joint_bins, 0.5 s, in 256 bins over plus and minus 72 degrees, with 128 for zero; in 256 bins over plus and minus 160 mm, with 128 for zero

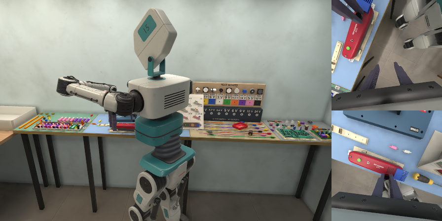R joints 82 32 -86 111 -93 91 -64, 389 -91 99, -5 3 -100, -61 -79 0, 18. L joints 104 30 -109 116 96 -75 -23, 375 98 107, 0 1 -100, -96 27 0, 53. Torso joints 380. Base. Camera -718 809 712, 62 -70 -35, -74 -67 2

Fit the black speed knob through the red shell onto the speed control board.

126 110 130 89 130 125 127 0 128 128 128 128 128 128 128 106 128 128 128 128
